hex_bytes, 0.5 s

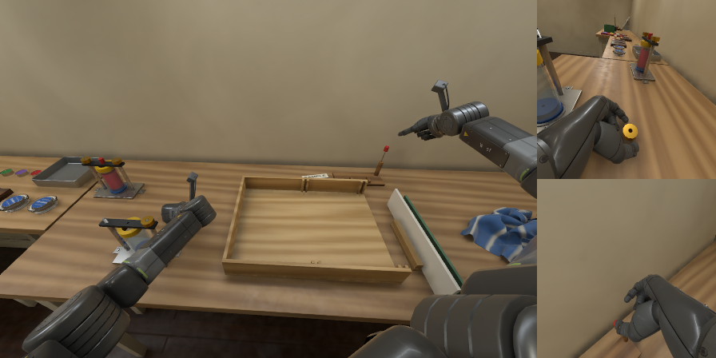R 491 341 677, -39 70 60, 84 0 54, 22, tips 15 21 124, 15 72 125, 6 43 74, -10 40 66, -21 39 59. L -316 563 510, -11 72 69, 99 0 16, 26, tips 15 -19 124, 15 -75 125, 6 -43 75, -10 -40 66, -21 -39 59. Base. Head -27 39. Camera 578, 0 64 77, 100 0 0

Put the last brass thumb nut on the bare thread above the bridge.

800800800800800800C67800800800800800800800800800800800800800800800800800800800800800FFF7FF7777FA7FF8887FB8018007EB8017FD7F4800800800800800800800800
